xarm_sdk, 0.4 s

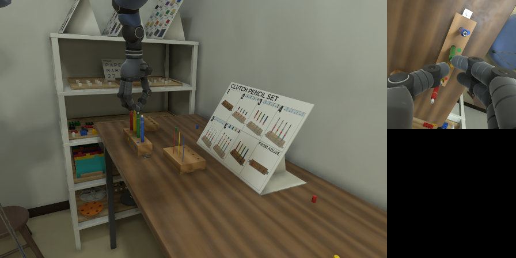R 626 20 173, 4 2 -100, -99 -16 -4, 6, tips 0 -14 176, 15 9 175, -15 20 178. Base. Camera 178 -846 412, 62 72 -32, 77 -64 5
arm.set_servo_cartesian([625.7, 20.1, 173.0, -177.4, 0.9, -80.6])
arm.set_gripper_position(33)
arm.move_thumb(0.0, -14.2, 175.9)
arm.move_index(15.2, 8.9, 174.8)
arm.move_middle(-15.2, 19.5, 178.1)
base.move(0.0, 0.0, 0.0)

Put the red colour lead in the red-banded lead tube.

arm.set_servo_cartesian([630.7, 1.0, 200.8, -177.9, 0.8, -80.6])
arm.set_gripper_position(71)
arm.move_thumb(0.0, -18.5, 176.9)
arm.move_index(15.2, 16.1, 177.8)
arm.move_middle(-15.2, 17.1, 178.1)
base.move(-0.2, 0.2, 0.0)
